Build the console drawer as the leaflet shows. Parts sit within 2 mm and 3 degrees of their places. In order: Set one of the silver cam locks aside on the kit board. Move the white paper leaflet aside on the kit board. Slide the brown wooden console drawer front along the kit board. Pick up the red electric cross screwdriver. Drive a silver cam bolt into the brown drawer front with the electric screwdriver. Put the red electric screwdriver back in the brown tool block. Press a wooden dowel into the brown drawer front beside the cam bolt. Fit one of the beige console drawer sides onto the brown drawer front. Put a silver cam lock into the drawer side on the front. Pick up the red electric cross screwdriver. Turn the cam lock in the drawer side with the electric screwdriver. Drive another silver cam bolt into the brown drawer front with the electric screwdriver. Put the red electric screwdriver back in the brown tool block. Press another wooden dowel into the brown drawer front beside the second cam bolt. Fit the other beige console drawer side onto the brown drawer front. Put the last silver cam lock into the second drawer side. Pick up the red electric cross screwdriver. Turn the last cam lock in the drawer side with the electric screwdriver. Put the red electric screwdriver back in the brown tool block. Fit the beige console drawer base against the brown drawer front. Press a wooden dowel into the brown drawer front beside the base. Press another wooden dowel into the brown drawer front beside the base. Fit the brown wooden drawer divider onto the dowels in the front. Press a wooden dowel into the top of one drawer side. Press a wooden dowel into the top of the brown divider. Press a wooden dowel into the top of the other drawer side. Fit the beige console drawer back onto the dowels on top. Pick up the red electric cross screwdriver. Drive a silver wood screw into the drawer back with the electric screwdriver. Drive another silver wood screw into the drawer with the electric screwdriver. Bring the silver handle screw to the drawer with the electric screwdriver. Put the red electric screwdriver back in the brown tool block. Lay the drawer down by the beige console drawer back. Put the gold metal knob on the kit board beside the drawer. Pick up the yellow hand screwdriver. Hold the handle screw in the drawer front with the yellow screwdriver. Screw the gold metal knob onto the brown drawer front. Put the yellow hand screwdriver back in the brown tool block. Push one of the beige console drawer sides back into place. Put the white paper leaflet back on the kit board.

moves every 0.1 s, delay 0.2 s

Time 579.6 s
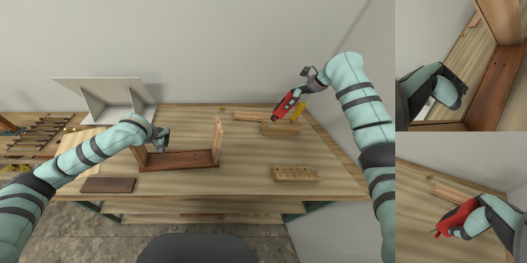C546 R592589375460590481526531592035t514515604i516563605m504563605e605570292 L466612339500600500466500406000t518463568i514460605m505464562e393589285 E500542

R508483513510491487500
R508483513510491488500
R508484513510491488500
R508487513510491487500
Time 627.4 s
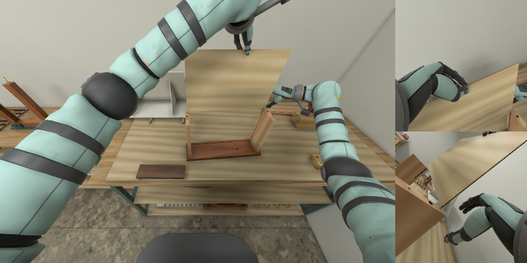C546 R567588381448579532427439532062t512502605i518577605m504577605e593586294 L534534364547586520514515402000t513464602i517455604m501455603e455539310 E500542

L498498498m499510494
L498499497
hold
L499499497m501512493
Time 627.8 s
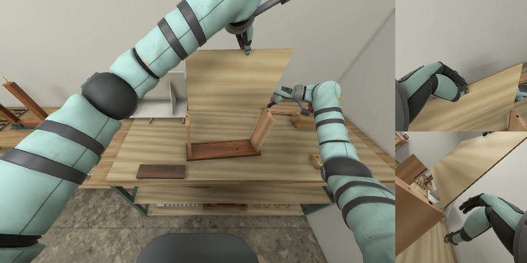C546 R567588381448579532427439532062t512502605i518577605m504577605e593586294 L534534364547586520514515402000t513464602i518455604m505454604e455539310 E500542

L500499498
hold
L500498498
L500498498
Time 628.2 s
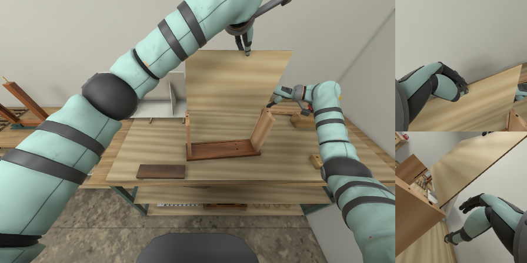C546 R567588381448579532427439532062t512502605i518577605m504577605e594586294 L534535364547586520514515402000t512464602i518455604m504454604e456539310 E500542

L501498498
L501498498
hold
L499498498
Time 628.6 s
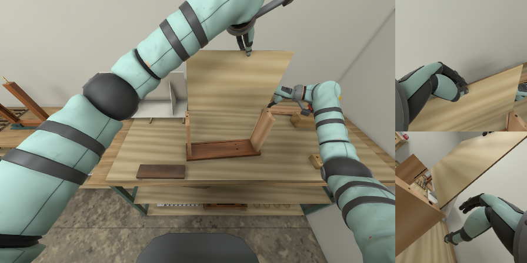C546 R567588381448579532427439532062t512502605i518577605m504577605e594586294 L535535364547586520514515402000t512464602i518455604m504454604e456539310 E500542

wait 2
L498498498t505470480
L497498498
hold
L497498499
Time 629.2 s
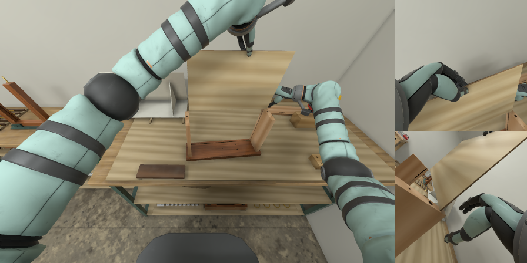C546 R567588381448579532427439532062t512502605i518577605m504577605e593586294 L535535364547586520514515402000t513464602i518455604m504454604e456539310 E500542

hold
L497498498
L497498498
hold
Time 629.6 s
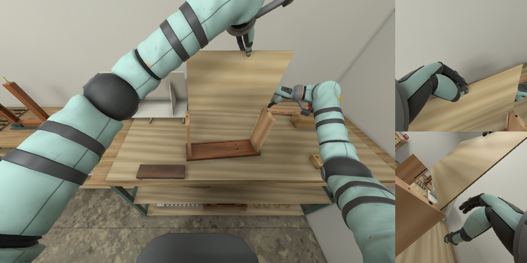C546 R567588381448579532427439532062t512502605i518577605m504577605e593586294 L534535364547586520514515402000t513464602i518455604m504454604e456539310 E500542

L497498499
hold
L497497498
hold
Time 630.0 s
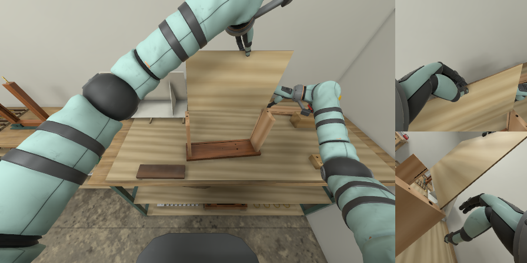C546 R567588381448579532427439532062t512502605i518577605m504577605e593586294 L534535364547586520514515402000t513464602i518455604m504454604e456539310 E500542

L497498498
hold
L497498499
hold
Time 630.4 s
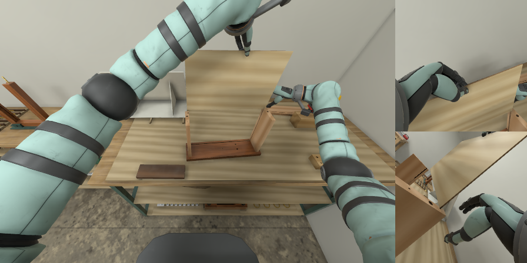C546 R567588381448579532427439532062t512502605i518577605m504577605e593586294 L533535364547586520514515402000t513464602i518455604m504454604e455539310 E500542

L498498498
hold
L498499498
hold
Lt506470480
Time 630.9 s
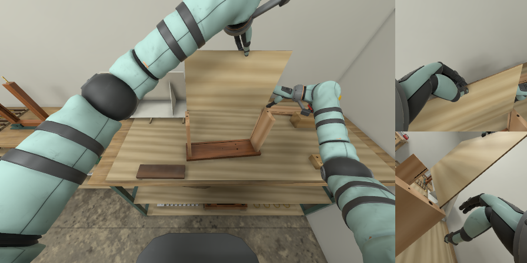C546 R567588381448579532427439532062t512502605i518577605m504577605e593586294 L533535364547586520514515402000t513464602i518455604m504454604e455540310 E500542

L499498498
hold
hold
hold
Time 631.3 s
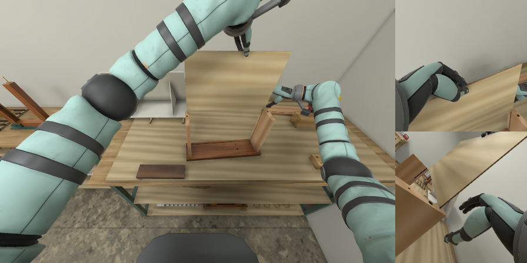C546 R567588381448579532427439532062t512502605i518577605m504577605e594586294 L533535364547586520514515402000t513464602i518455604m504454604e455540310 E500542

L499499498
hold
hold
L499498498501499500500
hold
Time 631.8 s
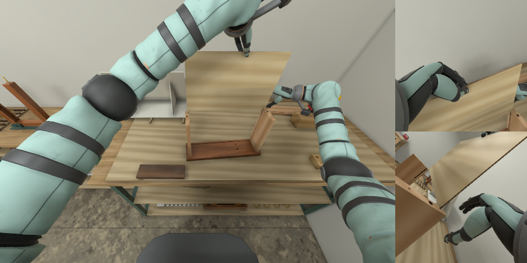C546 R567588381448579532427439532062t512502605i518577605m504577605e594586294 L533536364547586520514515402000t513464602i518455604m504454604e455540310 E500542

L499498497
hold
L499499497
L499499498500499500500
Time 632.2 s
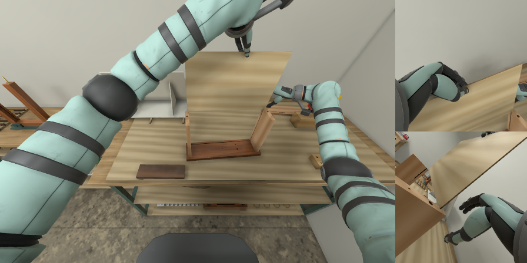C546 R567588381448579532427439532062t512502605i518577605m504577605e593586294 L534536364547586521514516402000t513464602i518455604m504454604e455540310 E500542

L499498498
hold
hold
L499498497500499500500
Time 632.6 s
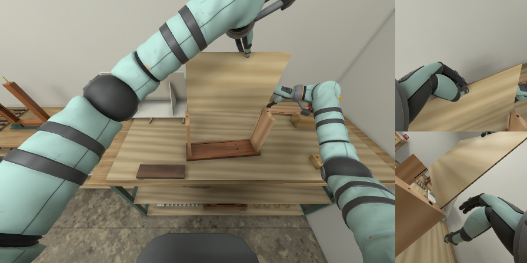C546 R567588381448579532427439532062t512502605i518577605m504577605e594586294 L534536364546586521515516402000t513464602i518455604m504454604e455540310 E500542

hold
L498499497
L498499497500499500500
hold
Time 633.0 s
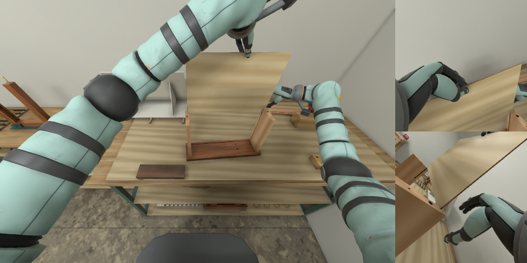C546 R567588381448579532427439532062t512502605i518577605m504577605e593586294 L534536363546586522516516403000t513464602i518455604m504454604e455540310 E500542

L499498498
L499499498
hold
hold
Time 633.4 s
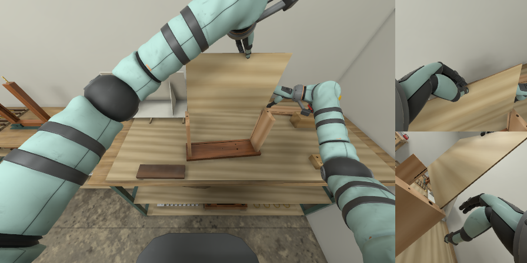C546 R567588381448579532427439532062t512502605i518577605m504577605e593586294 L534536363546586522517516403000t513464602i518455604m504454604e456540310 E500542

L498498498
L498499498
hold
L498499498
hold
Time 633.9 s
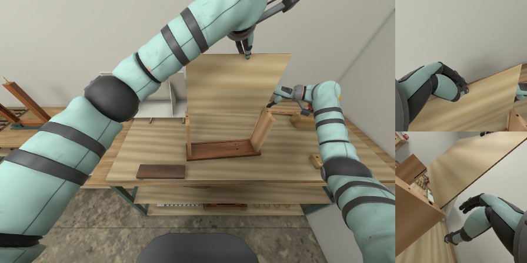C546 R567588381448579532427439532062t512502605i518577605m504577605e593586294 L534537363546586522517516403000t513464602i518455604m504454604e456540310 E500542

hold
L498498498
L498499498500499499500
hold
hold
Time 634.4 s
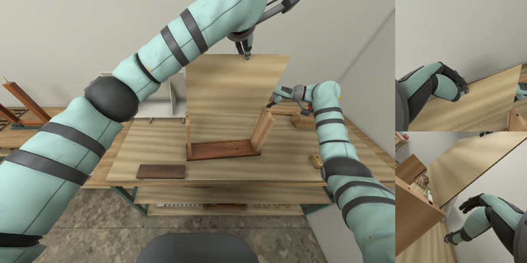C546 R567588381448579532427439532062t512502605i518577605m504577605e593586294 L534537363546586522517516403000t513464602i518455604m504454604e455541310 E500542

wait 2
L499497498
hold
L499497498
L499497498
L499497498
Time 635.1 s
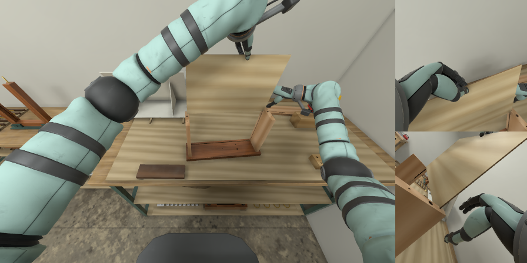C546 R567588381448579532427439532062t512502605i518577605m504577605e593586294 L534537363547586522518515403000t513464602i518455604m504454604e456541310 E500542

hold
L499497499
hold
hold
L498498498
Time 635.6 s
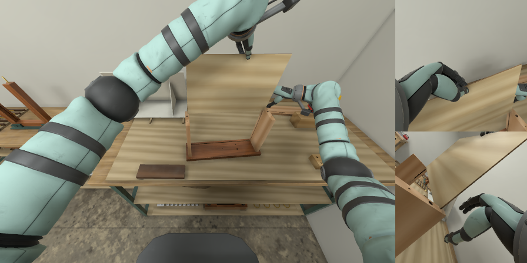C546 R567588381448579532427439532062t512502605i518577605m504577605e593586294 L534537363547586522518515403000t513464602i518455604m504454604e456540310 E500542

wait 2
L498498498501501500500
hold
L499498498500500500500
L499498499
L499499499
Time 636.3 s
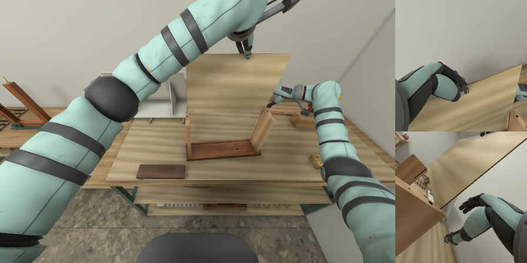C546 R567588381448579532427439532062t512502605i518577605m504577605e593586294 L534537363547586522517516403000t513464602i518455604m504454604e455541310 E500542

hold
hold
L498498498500501500500
hold
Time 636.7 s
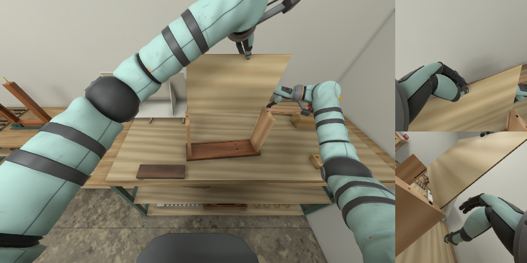C546 R567588381448579532427439532062t512502605i518577605m504577605e593586294 L534537363547586522517516403000t513464602i518455604m504454604e456541310 E500542

hold
L499498499
hold
hold
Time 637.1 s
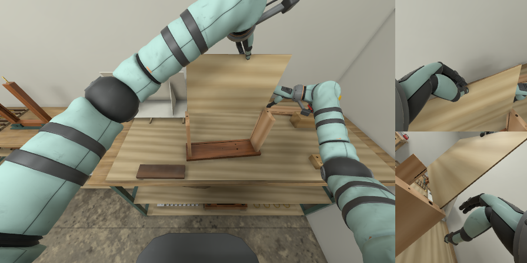C546 R567588381448579532427439532062t512502605i518577605m504577605e594586294 L534537364547586522516516403000t513464602i518455604m504454604e456541310 E500542

L498499498
L498499499
L498498499500501500500
Lt506470480m500511494
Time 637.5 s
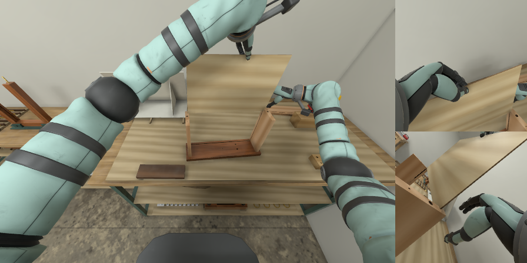C546 R567588381448579532427439532062t512502605i518577605m504577605e593586294 L534538364547586522516516403000t513464602i518455604m504454604e456541310 E500542

hold
hold
L499500498
L499501498
L499501498
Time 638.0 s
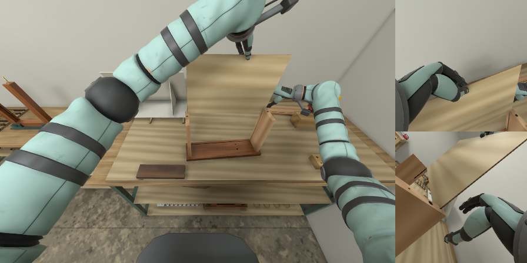C546 R567588381448579532427439532062t512502605i518577605m504577605e593586294 L534538364547586521516516402000t514464602i518455604m504454604e455541310 E500542

L499500498
L499500498500500499500
L499501498
hold
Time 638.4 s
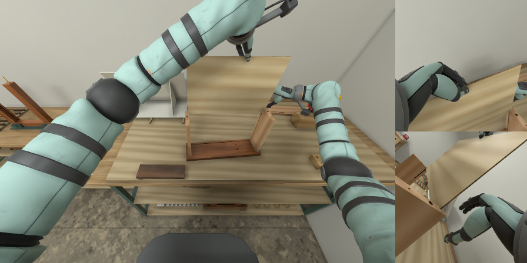C546 R567588381448579532427439532062t512502605i518577605m504577605e593586294 L535539364547586521516515402000t514464602i518455604m504454604e455542310 E500542

hold
hold
L497504499500500499500
L495510499500500498500
L494512499500500498500
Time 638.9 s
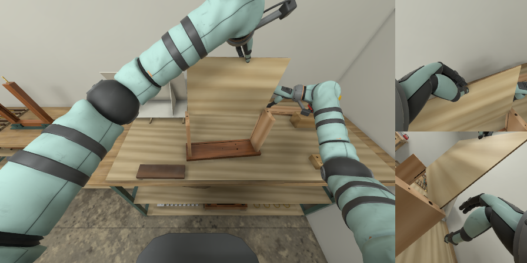C546 R567588381448579532427439532062t512502605i518577605m504577605e593586294 L535540364548585521516515402000t514464602i518455604m504454604e455544311 E500542

L495513499499500498500
L496518499
L498523499
L499526498
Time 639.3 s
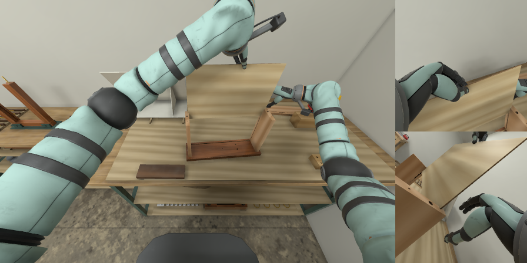C546 R567588381448579532427439532062t512502605i518577605m504577605e594586294 L533545364550584521516514402000t514464602i518455604m504454604e452548311 E500542

L499528498
L499529498e494517499
L498529499e494516499
L499529498e495518498
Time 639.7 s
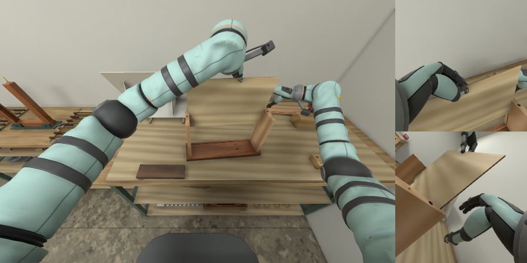C546 R567588381448579532427439532062t512502605i518577605m504577605e594586294 L533557364550584520516514402000t514464602i518455604m504454604e450556312 E500542

L499530498e496519498
L499529499e497518497
L499528499e497517497
L499526498e497515497
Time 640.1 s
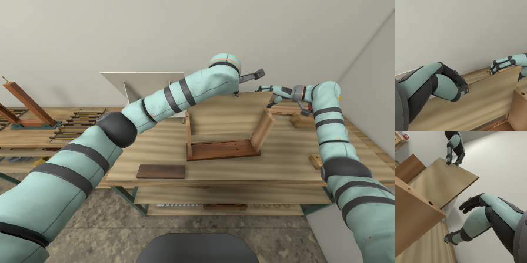C546 R567588381448579532427439532062t512502605i518577605m504577605e594586294 L533573364550584520516514402000t514464602i518455604m504454604e447566311 E500542

L499524498e498514497
L499516498e499509497
L499508498
L499504498
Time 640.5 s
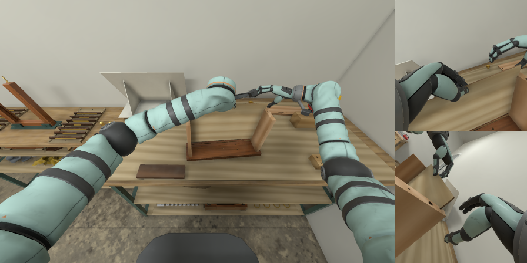C546 R567588381448579532427439532062t512502605i518577605m504577605e594586294 L533584364550584520516514402000t514464602i518455604m504454604e446571310 E500542

L499504498
L499504498
L499504498
hold
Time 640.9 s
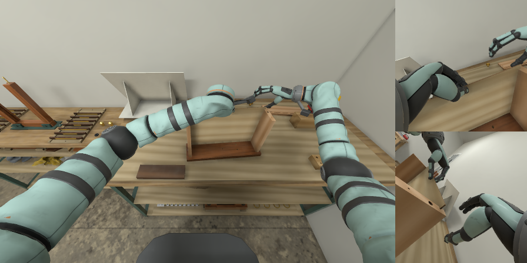C546 R567588381448579532427439532062t512502605i518577605m504577605e594586294 L533588364550584520516514402000t514464602i518455604m504454604e445573309 E500542

hold
L499499499
hold
L499500499t504476487i499520489m500508496
Lt501491497i499507497m500503499
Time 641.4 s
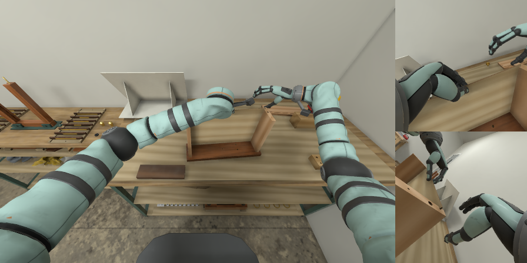C546 R567588381448579532427439532062t512502605i518577605m504577605e594586294 L533589364550584520516514402000t514464602i518455604m504454604e445574309 E500542

Lt500501500i500499500m500499500
Lt500501500
Lt500502500i501499500m500498500
Lt500502500i500498500m500498500
Lt500507500i500494500m500494500
Lt500514501i500487501m500489501
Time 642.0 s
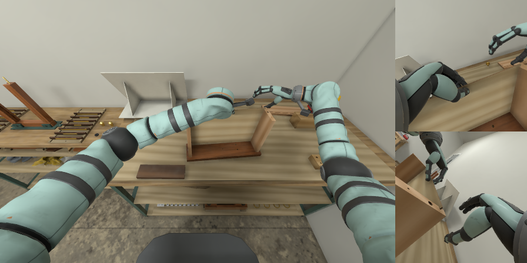C546 R567588381448579532427439532062t512502605i518577605m504577605e593586294 L533589364550584520516514402001t514466603i518453604m504452604e445574309 E500542

Lt499513501i500490501
Lt499509501
Li500498500m500497500
hold
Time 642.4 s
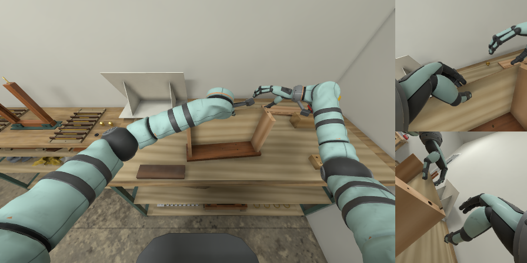C546 R567588381448579532427439532062t512502605i518577605m504577605e593586294 L533589364550584520516514402022t513477604i518442605m504443605e445574309 E500542

hold
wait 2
R494490492496500493500 L499484498
R489482486493500487500 L500469497
R487479483491500485500 L502459493500502505500
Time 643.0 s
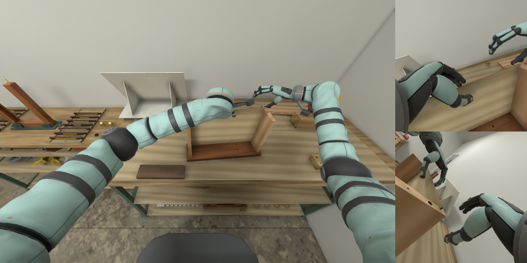C546 R567588381448579532427439532062t512502605i518577605m504577605e593586294 L533589364550584520516514402028t513481604i518440605m504440605e445574309 E500542

R487479482491500484500 L504454487499505511500e514464506
R488479482491499484500 L506455483498506514500e518459504
R487480483490499485500 L508460482498507516500
R487479484490500485500 L508469481498507517500
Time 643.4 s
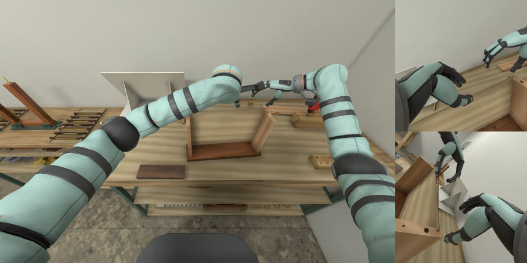C546 R563581374467592521416461538062t512502605i518576605m504577605e599581293 L534573362544588518512514402028t513481604i518440605m504440605e449563311 E500542

R487480484491500485500 L508480480498507517500
R488482485492499486500 L507493480498508517500
R490484487493499489500 L507505480498508517500
R494490492496500494500 L508517481498507517500
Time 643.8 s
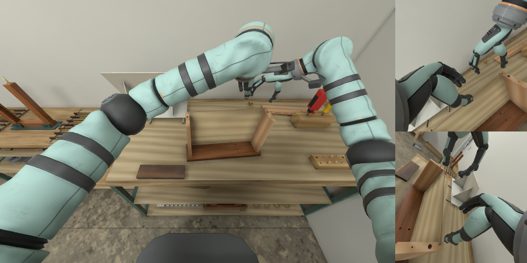C546 R558573367489599507410487542062t512502605i518576605m504577605e600569296 L537561354522597511498512401029t513481604i518440605m504440605e458549310 E500542

R497496497498500498500 L509525481498507517500
L509532481498507516500
L507534482498506515500
L505528485499505512500e512506494
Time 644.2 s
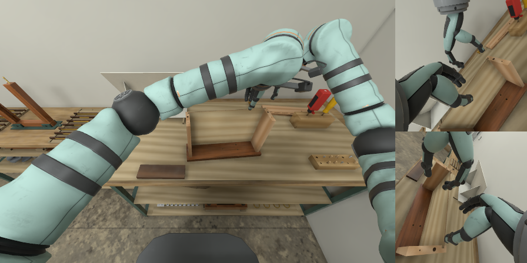C546 R556569364500600500409500542062t512502605i518576605m504577605e600563298 L541568345497600507484507402029t513481604i518440605m504440605e467547308 E500542

L502518489499504508500e508496497
L500508494
L499501498
hold
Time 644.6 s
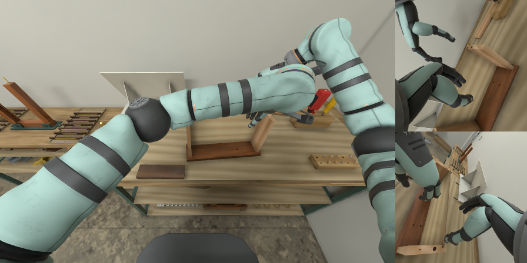C546 R556569364500600500409500542062t512502605i518576605m504577605e600562298 L543581339479598506475501403029t513481604i518440605m504440605e472548305 E500542

hold
hold
hold
B500498499
B501491497
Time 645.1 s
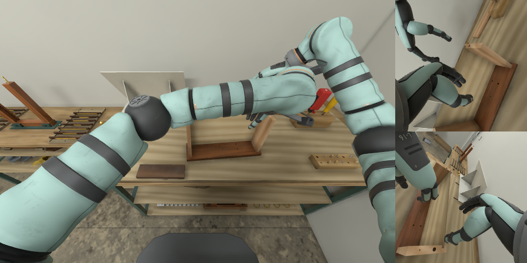C546 R556569364500600500409500542062t512502605i518576605m504577605e600562298 L543581339479598506475500403029t513481604i518440605m504440605e472548305 E500542

B502481495
B503470492
B504461488
B505454486
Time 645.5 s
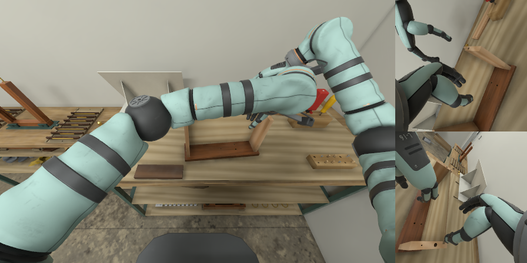C546 R557568364501600500409501542062t512502605i518576605m504577605e605562298 L544581339479598506475500403029t513481604i518440605m504440605e477548305 E500542

B506447484
B506442482
B506439481
B507437481
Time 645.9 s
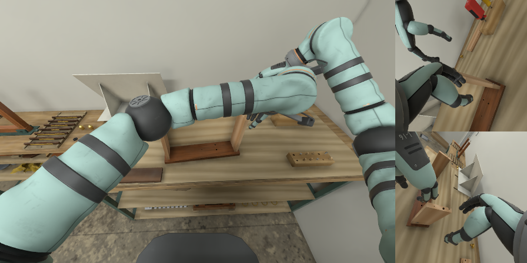C546 R557569364500600500409500542062t512502605i518576605m504577605e600562298 L543581339479598506475500403029t513481604i518440605m504440605e473548305 E500542

B507436481
B506438481
B506441482
B506446484
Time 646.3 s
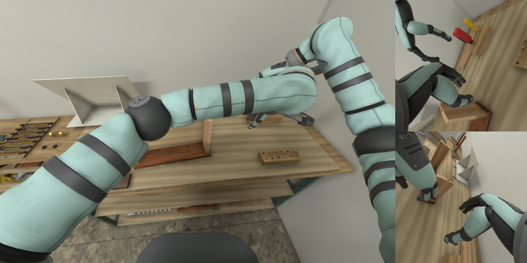C546 R556569364500600500409500542062t512502605i518576605m504577605e600562298 L543581339479598506475500403029t513481604i518440605m504440605e473548305 E500542

B505453486
B504461488
R496497498 B503469490
B502478493
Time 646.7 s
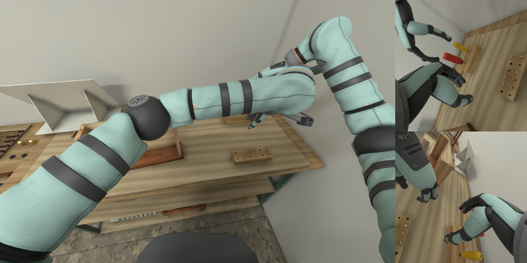C546 R555569363500600500409500542062t512502605i518576605m504577605e598562298 L542581339478597506475500403029t513481604i518440605m504440605e470548305 E500542

B501489497
hold
hold
hold
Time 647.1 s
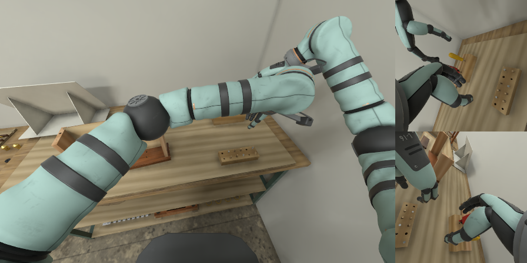C546 R555569363500600500409500542062t512502605i518576605m504577605e598562298 L542581339478597506475500403029t513481604i518440605m504440605e469548305 E500542

hold
hold
hold
hold
